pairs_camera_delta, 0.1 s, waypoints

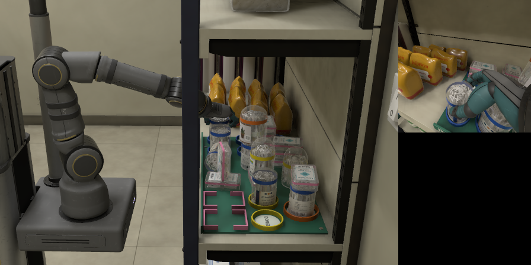R 57 -29 1484, 0 44 90, 100 1 -1, 50, tips 13 8 105, 18 71 105, 3 71 105. Base. Camera 631, 0 -92 -40

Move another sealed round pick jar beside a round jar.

position x=+1 y=+1 z=+1 rotation rx=+0.1 ry=+0.2 rz=+0.4 grip=-14 thumb thumb_x=+0 thumb_y=+0 thumb_z=+0 index index_x=+1 index_y=+0 index_z=+0 middle middle_x=+0 middle_y=-1 middle_z=+0 | base forward=+0 left=+0 turn_left=+0.0
